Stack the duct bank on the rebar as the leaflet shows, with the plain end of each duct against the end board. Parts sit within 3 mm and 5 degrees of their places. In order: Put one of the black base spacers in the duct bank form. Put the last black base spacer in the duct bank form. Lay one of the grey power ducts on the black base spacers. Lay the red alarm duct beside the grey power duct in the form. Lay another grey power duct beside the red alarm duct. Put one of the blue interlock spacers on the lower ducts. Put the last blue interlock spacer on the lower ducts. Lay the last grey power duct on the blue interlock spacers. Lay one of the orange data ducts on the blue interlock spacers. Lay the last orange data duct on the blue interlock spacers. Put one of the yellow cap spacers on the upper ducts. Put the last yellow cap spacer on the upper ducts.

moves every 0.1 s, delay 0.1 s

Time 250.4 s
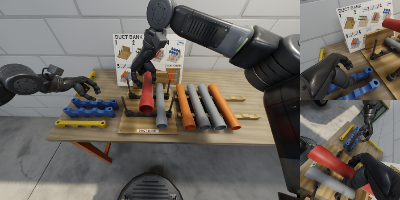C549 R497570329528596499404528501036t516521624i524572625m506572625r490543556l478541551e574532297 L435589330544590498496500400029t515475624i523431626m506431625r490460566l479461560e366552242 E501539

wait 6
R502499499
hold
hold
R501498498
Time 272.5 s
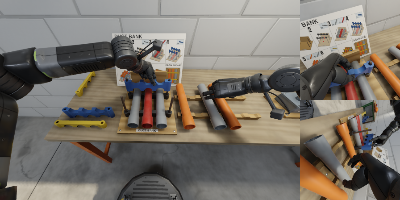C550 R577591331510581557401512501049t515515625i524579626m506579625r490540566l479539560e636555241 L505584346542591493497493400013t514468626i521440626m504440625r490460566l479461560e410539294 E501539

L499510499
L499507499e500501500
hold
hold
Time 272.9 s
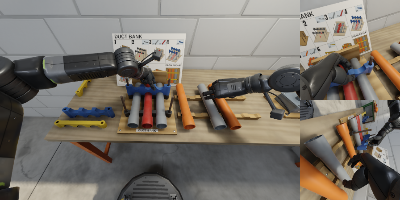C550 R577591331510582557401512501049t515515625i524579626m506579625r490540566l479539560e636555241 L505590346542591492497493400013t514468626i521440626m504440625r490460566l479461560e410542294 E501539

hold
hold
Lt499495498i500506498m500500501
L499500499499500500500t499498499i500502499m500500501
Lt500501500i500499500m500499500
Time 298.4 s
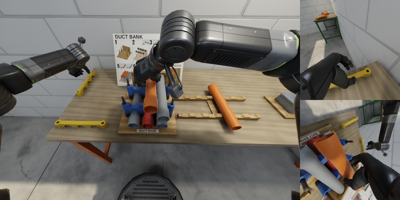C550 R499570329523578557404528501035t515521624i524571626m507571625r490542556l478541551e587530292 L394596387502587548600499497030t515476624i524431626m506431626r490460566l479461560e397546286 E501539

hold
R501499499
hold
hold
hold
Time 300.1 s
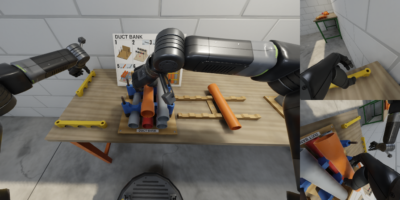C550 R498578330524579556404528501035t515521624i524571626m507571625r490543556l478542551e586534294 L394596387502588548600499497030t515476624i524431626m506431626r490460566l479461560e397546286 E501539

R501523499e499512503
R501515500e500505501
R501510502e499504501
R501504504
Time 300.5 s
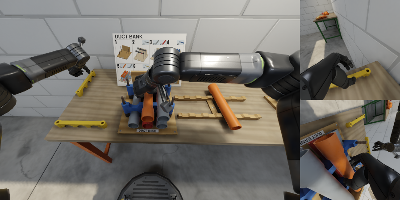C550 R498587330524580556404528501035t515521624i524571626m507571625r490543556l478542551e586538295 L394596387502588548600499497030t515476624i524431626m506431626r490460566l479461560e397546286 E501539

R501502504
hold
hold
hold
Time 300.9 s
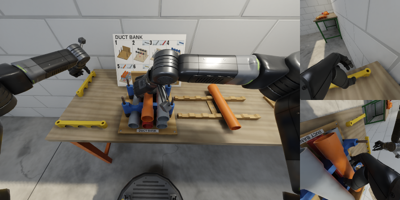C549 R498588332523580556404528501035t516521624i524571626m507571625r490543556l478542551e586539296 L394596387502587548600499497030t515476624i524431626m506431626r490460566l479461560e397546287 E501539

hold
hold
R501499499
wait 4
R501499499
hold
hold
R501499500t501522494i499488497m499490497
R502500501t500507499i500496499m500497499
Rt500499500i500501500m500501500
R502498501t500499500i500501500m500501500
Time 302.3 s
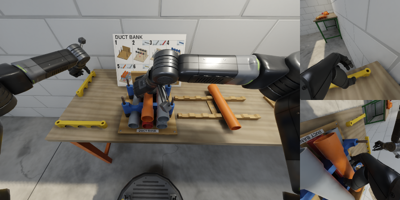C549 R498588332523580556404528501037t516520624i524572626m506572625r490543556l478542551e586539295 L394596387502587548600499497030t515476624i524431626m506431626r490460566l479461560e397546287 E501539

R502489501t500498500i499502500m500502500
R502477501500501500500t500498500i499502500m500502500
R502460500499506500500t500494500i499506500m500506500r500499502l500499501
R504450499498513501500t500495500m500505500r500498504l500499504
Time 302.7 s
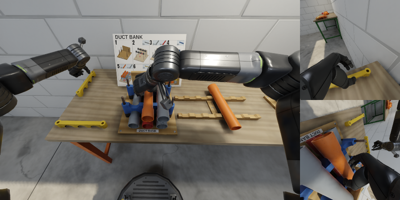C550 R498584332524580555404528501042t516518624i524576626m507574625r490543556l478542551e586538295 L394596387502588548600499497030t515476624i524431626m506431626r490460566l479461560e397546286 E501539

R509447499496524503500t499497500m500503500r500499503l500499503e492467493
R517453501495534505500i500500499r500499506l501499505e493468491
R528464502495541507500e500473489
R538476502495543507500t500501500r500500504l500500503
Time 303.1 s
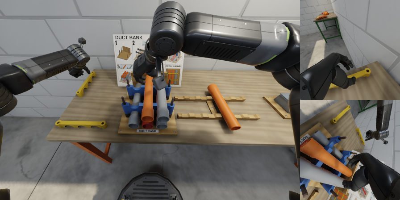C549 R502566333535583543407525528050t515514624i523579626m507579625r490541560l478540554e584526292 L394596387502587548600499497030t515476624i524431626m506431626r490460566l479461560e397546287 E501539

R546490502496544508500r500500502l500500502
R548500502497544509500r500500502l500500502
R548510501499544509500
R547514502500544509500r500500502e521504491
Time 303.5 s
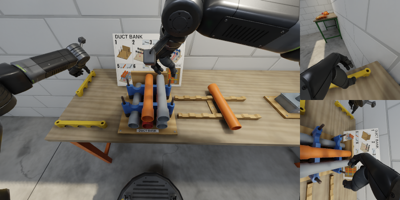C550 R519560332542590513436519575049t515515624i523579625m507579625r490541564l478540558e589521288 L394596387502588548600499497030t515476624i524431626m506431626r490460566l479461560e397546286 E501539

R547517501501544508500e520503490
R547518501502544508500l501499501
R547518500504543508500
R547518500505544508500
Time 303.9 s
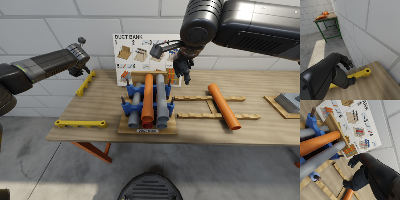C550 R539568332530595489496513599049t515515624i523579625m507579625r490541566l479539559e600524283 L394596387502588548600499497030t515476624i524431626m506431626r490460566l479461560e397546286 E501539

R548518499506544507500
R548518498507544505500e518509490
R547517498508543504500e513498488
R545517498508543503500e508488487
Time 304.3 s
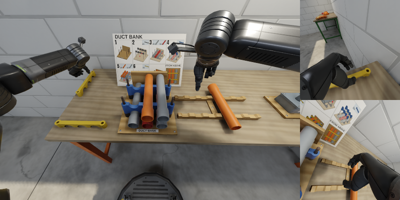C550 R557576332512598484553507585049t515515624i523579625m507579625r490541566l479539560e608527278 L394596387502587548600499497030t515476624i524431626m506431626r490460566l479461560e397546286 E501539

R545517498509543502500e505486488
R546518498509544501500e505494492
R544517498509542499500e505503497
R542517497508540498500e506511500
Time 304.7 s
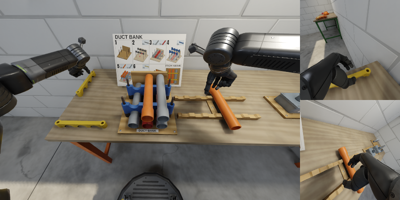C549 R573582332503600491588502548049t515515624i523579625m507579625r490541566l479539560e610524275 L394596387502588548600499497030t515476624i524431626m506431626r490460566l479461560e397546287 E501539

R539516497507532498500e507512499
R537515498505523498500e509511496
R529511499503513498500
R521507499501506499500
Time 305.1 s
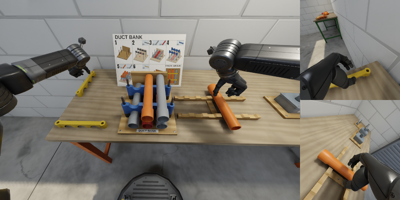C550 R589589332503600499600498504049t515515624i523579625m507579625r490541566l479539560e613528273 L394596387502588548600499497030t515476624i524431626m506431626r490460566l479461560e397546287 E501539

R511503499
hold
hold
hold
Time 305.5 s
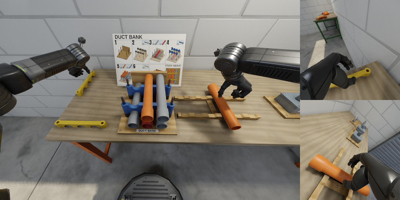C550 R594591332503600500600497498049t515515624i523579625m507579625r490541566l479539560e616530272 L394596387502587548600499497030t515476624i524431626m506431626r490460566l479461560e397546287 E501539

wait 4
R499499499
hold
R499499499
hold
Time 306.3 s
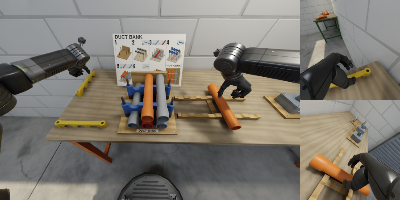C550 R594591332503600500600497499049t515515624i523579625m507579625r490541566l479539560e615530272 L394596387502588548600499497030t515476624i524431626m506431626r490460566l479461560e397546286 E501539

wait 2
R500506498
R500515497
R500522497
R500523498
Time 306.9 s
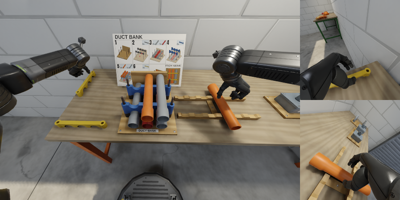C550 R594594332503600500600497498049t515515624i523579625m507579625r490541566l479539560e616531272 L394596387502587548600499497030t515476624i524431626m506431626r490460566l479461560e397546287 E501539

R500520499
R500516499
R500508499
R500502499
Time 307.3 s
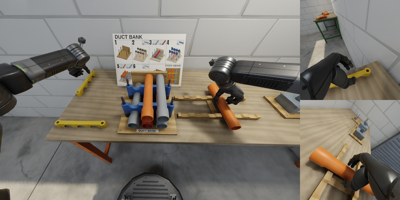C550 R594603331503600500600497498049t515515624i523579625m507579625r490541566l479539560e616535274 L394596387502588548600499497030t515476624i524431626m506431626r490460566l479461560e397546286 E501539

hold
hold
Rt500505500i500496500m500495500
hold
Rt500505500i500496500
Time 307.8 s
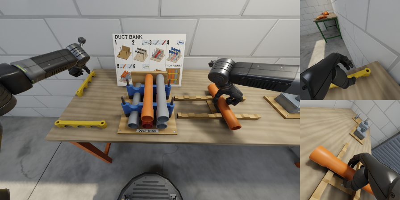C550 R594604332503600500600497498045t515517624i523577625m507576625r490541566l479539560e616535274 L394596387502587548600499497030t515476624i524431626m506431626r490460566l479461560e397546286 E501539

Rt500504500i500496500m500496500
Rt500504500m500495500
Rt500499500i500497500m499500500
Rt501510498i500497500m499496499r500500499l500500499
R500497499t502523495i499492499m499491497r500500497l500500497
R500488499t503532490i499487497m500486495l501500497e499493499
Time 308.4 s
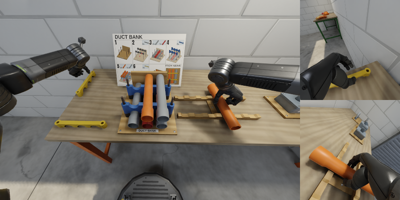C550 R594604332503600500600497499038t515520624i523573625m506573625r490541566l479539559e616535274 L394596387502588548600499497030t515476624i524431626m506431626r490460566l479461560e397546286 E501539

R499475499500499500500i499486497m500485495r500500497e499488496
R497456499500495500500t502530490i499483496m500483494r500500497l501501497e500481492
R494443498500489501500e502478487
R488437499500479502500r500500497e504475482
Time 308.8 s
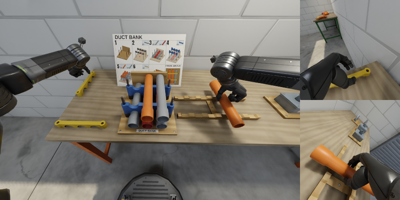C549 R593592331503600500600497503036t516523624i524573625m507573625r490541562l479539556e616529270 L394596387502588548600499497030t515476624i524431626m506431626r490460566l479461560e397546286 E501539

R481442498499469503500i498484496r500500497l500500498
R471450498499463504500
R464457498498462504500r500501497l500500498
R457465499498461503500
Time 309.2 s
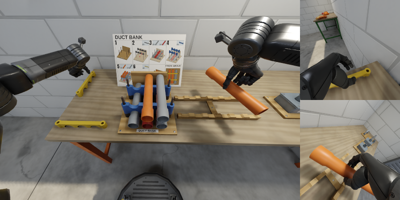C549 R584571331499600499590502544036t516522624i524573625m507573625r490540559l479540553e618522264 L394596387502587548600499497030t515476624i524431626m506431626r490460566l479461560e397546287 E501539

R452472499498461503500e494489500
R447480498497461503500r499501498l500501499e491490504
R446484498497462502500e489492508
R445488499497462502500e487496513
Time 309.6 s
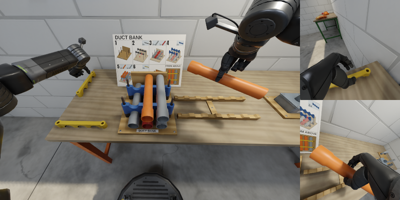C549 R567561331497600495560506580036t516522624i524573625m507573625r490542557l479540552e616519264 L394596387502587548600499497030t515476624i524431626m506431626r490460566l479461560e397546287 E501539

R445488499496462502500e485495515
R445489499496462502500r500501499l500501499
R445489498496462501500
R445489498496461500500
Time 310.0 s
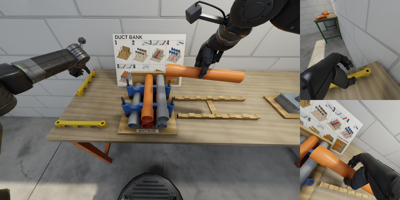C549 R545557330499599488511511599036t516522624i524573625m507573625r490542556l478541551e610517270 L394596387502587548600499497030t515476624i524431626m506431626r490460566l479461560e397546287 E501539

R445489498496462500500e471500525
R444489498496461500500e467499525
R444489498497461499500e462500526
R444488498497461499500e456503528
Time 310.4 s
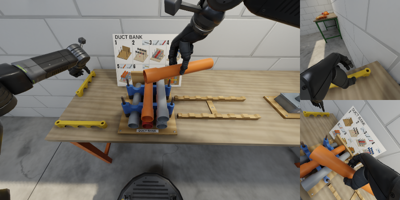C550 R523553329507598484460517590036t516522624i524573625m507573625r490543555l478542550e599516279 L394596387502588548600499497030t515476624i524431626m506431626r490460566l479461560e397546287 E501539

R444489497497462498500e451503526
R444493497498462498500e447505524
R445499496498461497500e444508521
R450512496499462497500
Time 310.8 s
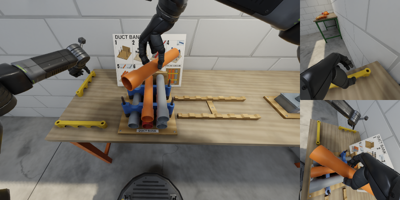C550 R501549329518597487421522556036t516522624i524573625m507573625r490543555l478542550e580517289 L394596387502588548600499497030t515476624i524431626m506431626r490460566l479461560e397546286 E501539

R458525496499464497500
R471538497500470498500
R484542498500478499500
R495536499500488499500e494519507
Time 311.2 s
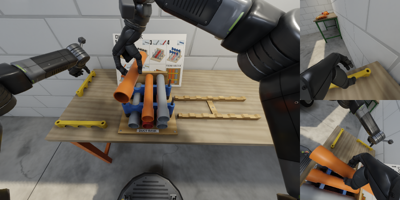C550 R483560328527596497404527509036t515522624i524573625m507573625r490543555l478542550e561528297 L395596387502588548600499497030t515476624i524431626m506431626r490460566l479461560e398546286 E501539

R499525498
R500512498501499500500
hold
hold
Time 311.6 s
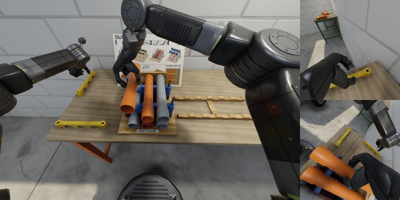C549 R482570328528596500404528501036t515522624i524573625m507573625r490543555l478542550e561531298 L395596387502587548600499497030t515476624i524431626m506431626r490460566l479461560e397546286 E501539

hold
hold
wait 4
R502498499
hold
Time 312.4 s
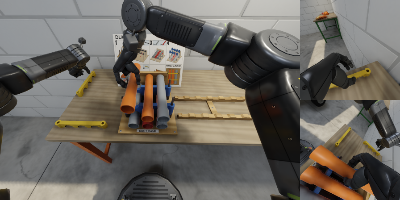C549 R482570328528596500404528502036t515522624i524573625m507573625r490543555l478542550e561531298 L394596387502588548600499497030t515476624i524431626m506431626r490460566l479461560e397546286 E501539

hold
hold
R502507498 L501502499500500501500
R502517498 L501506499
R503526499500499500500 L501509499
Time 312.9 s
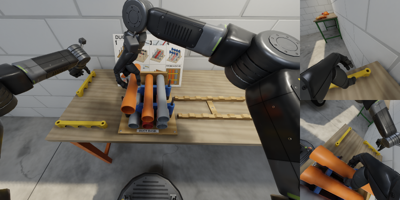C549 R482573328528596500404528501036t515522624i524573625m507573625r490543555l478542550e562533299 L394598387502588548600500497030t515476624i524431626m506431626r490460566l479461560e398547287 E501539

R503528500501499501500 L501509499
R502526499 L500510498
R501522499e502510502 L501510498
R500515500 L501511498
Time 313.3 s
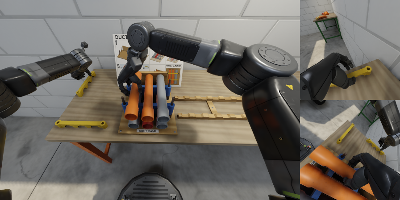C549 R483583328527596501404527501036t515522624i524573625m507573625r490543555l478542550e564538300 L394602387501588548600500497030t515476624i524431626m506431626r490460566l479461560e398548287 E501539

R501510502 L501512499
R501505504 L501510499
R501502505 L501507499
L501505499
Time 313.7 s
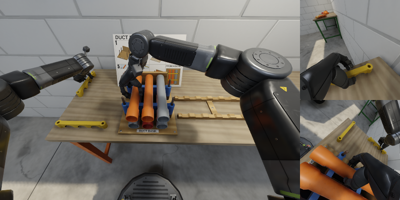C549 R483588330527596500404527501036t516522624i524573625m507573625r490543555l478542550e564540300 L394607387502588548600500497030t515476624i524431626m506431626r490460566l479461560e398551287 E501539

L501506499
hold
hold
hold
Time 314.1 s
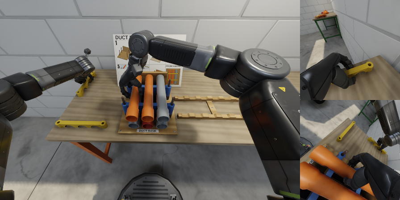C549 R483588330527596500404527501036t516522624i524573625m507573625r490543555l478542550e563540301 L394609387502588548600500497030t515476624i524431626m506431626r490460566l479461560e398552288 E501539

Rt500530491m499484495
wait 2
Lt501487500i498506500m498508499
hold
Li498506500m499506500
Lt501492499i499507499m500503500
